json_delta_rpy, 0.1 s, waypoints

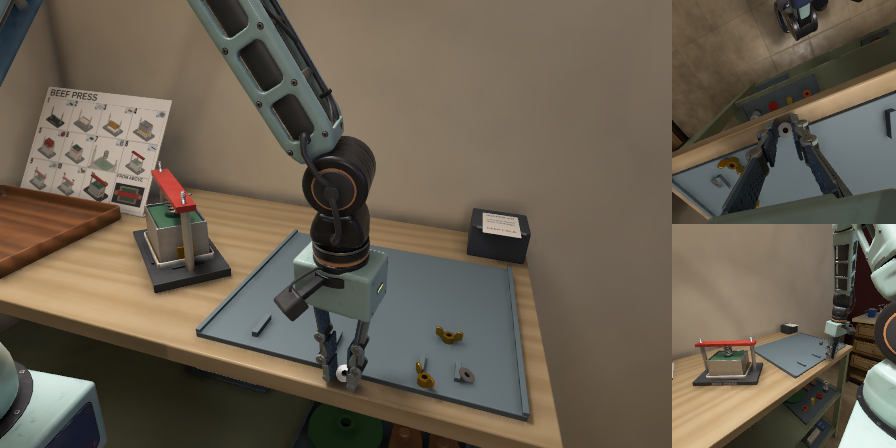R 279 -315 29, 12 -4 -99, 26 97 0, 21. Base. Camera -173 -371 440, 90 15 -40, 18 -98 5

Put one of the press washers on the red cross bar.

{"arm": {"position": {"x": 12.0, "y": 18.0, "z": 26.0}, "grip": 0.13}, "base": {"forward": 0.4, "left": 0.2, "turn_left": 0.0}}
